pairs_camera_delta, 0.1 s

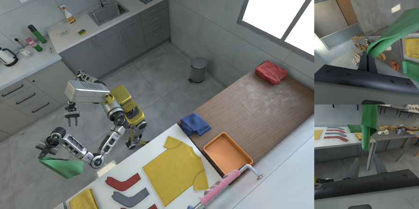R -745 181 1346, 20 94 -26, -95 13 -29, 41. L -700 316 917, -66 71 24, 74 54 41, 3. Base. Camera 1345, -14 -50 -86

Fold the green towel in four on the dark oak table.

R: position x=+0 y=+4 z=+2 rotation rx=+0.4 ry=+5.7 rz=+0.1 | L: position x=-8 y=-9 z=+19 rotation rx=+5.9 ry=+0.9 rz=-2.1 grip=-1
